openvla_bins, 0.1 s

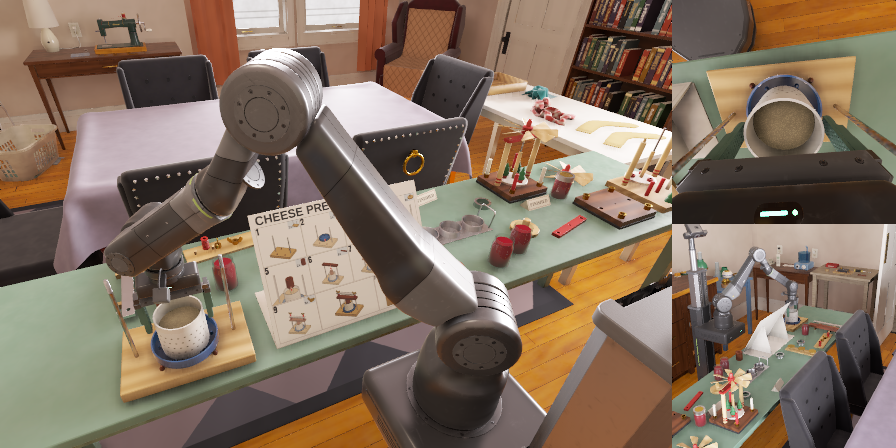R -321 193 820, -1 83 56, -93 20 -32, 108. Base. Camera 731, 1 -83 -56

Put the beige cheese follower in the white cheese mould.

128 124 125 128 128 128 251 128 128 128
